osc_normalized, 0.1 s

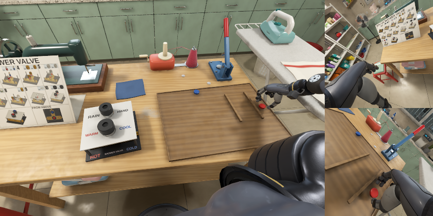R 292 -717 43, 0 0 -100, 100 -4 0, 40, tips 15 19 124, 24 75 125, 7 74 125, -10 40 66, -21 39 59. L 291 466 314, 0 0 -100, -98 -18 0, 96, tips 15 12 123, 21 -106 124, 4 -106 125, -13 -107 122, -28 -104 102. Base. Head -30 50. Camera 117 -39 590, 56 -32 -77, -50 -87 0

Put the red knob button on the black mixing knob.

[0.000, 0.001, -0.019, 0.000, 0.000, 0.000, 0.15, 0.000, 0.000, 0.000, 0.000, 0.000, 0.000, 0.000, 0.000, 0.000, 0.000, 0.000, 0.000, 0.000, 0.000, 0.000, 0.000, 0.000, 0.000, 0.000, 0.000, 0.000, -1.00, 0.000, 0.000, 0.000, 0.000, 0.000, 0.000, 0.000, 0.000, 0.000, 0.000, 0.000, 0.000, 0.000, 0.000, 0.000, 0.000, 0.000, 0.000, 0.000, 0.000]
